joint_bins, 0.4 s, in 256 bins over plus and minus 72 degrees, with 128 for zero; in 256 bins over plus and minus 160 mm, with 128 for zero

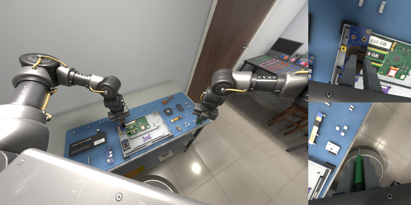R joints 98 21 -110 103 -71 4 0, 506 -159 167, 0 0 -100, -15 -99 0, 16. L joints 93 44 -116 123 -71 -12 30, 417 301 115, 2 3 -100, 68 -73 -1, 13. Torso joints 798. Base. Head 14 48. Camera 127 20 692, 65 16 -74, 24 -97 0

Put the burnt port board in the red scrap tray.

127 128 128 128 128 128 128 0 131 153 124 125 127 127 120 45 130 128 128 128 128 128
